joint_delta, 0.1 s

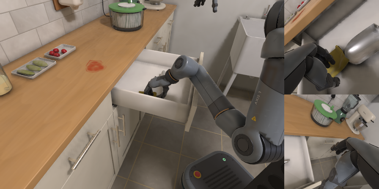R joints 84 45 -54 101 -119 95 -112, 530 17 393, 0 0 -100, 100 0 0, 96, tips 17 -13 122, 29 106 124, 6 107 125, -18 107 121. L joints -25 17 -14 124 -20 -77 62, 394 328 50, -1 -2 -100, -71 -71 2, 36, tips 17 -20 123, 26 -73 125, 6 -73 124, -15 -73 121. Torso joints 670. Camera -120 679 570, 68 -36 -64, -44 -90 3

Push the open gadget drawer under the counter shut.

L506498505563509434471501t500501500i500500500m500500500r500500501
